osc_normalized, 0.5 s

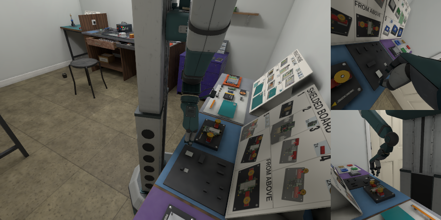R 83 -232 55, 2 -1 -100, 0 -100 1, 4, tips 15 33 124, 16 61 125, 6 43 74. Base. Camera 37 -654 483, -10 81 -58, 99 15 4

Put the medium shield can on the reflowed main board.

[0.000, 0.000, 0.000, 0.000, 0.000, 0.000, 0.90, 0.000, 0.000, 0.000, 0.000, 0.000, 0.000, 0.000, 0.000, 0.000, 0.347, -0.037, -0.350]
